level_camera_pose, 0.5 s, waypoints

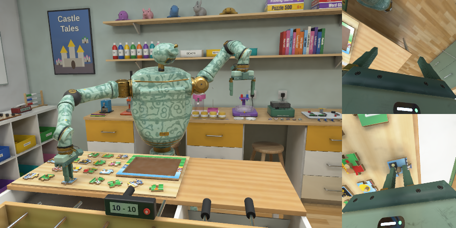R -484 524 1096, 1 100 -1, -21 0 -98, 19. L 386 196 1409, 0 100 0, 99 0 15, 110. Base. Camera 555, -1 21 98, 100 2 0
R379631524501600499479500402019 L596549602500600500599500515110 B500500500

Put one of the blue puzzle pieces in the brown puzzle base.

R379628524501600500479500402000
